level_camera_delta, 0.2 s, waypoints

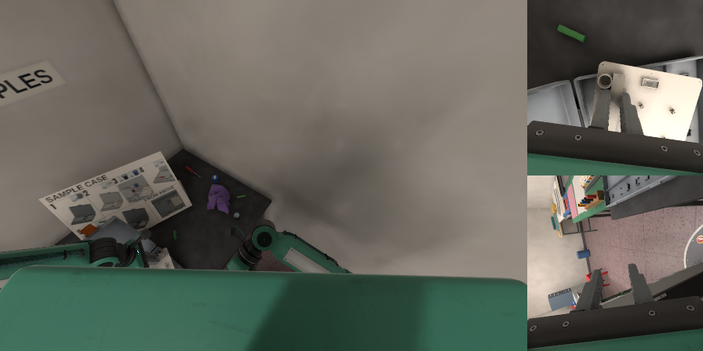R -121 606 42, -60 50 -63, 24 86 46, 36. L -419 745 158, 19 97 14, 59 0 -81, 14. Base. Camera 819, 0 80 60, 100 0 0

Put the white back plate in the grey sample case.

R500500500 L479504494500468500486 B500500500
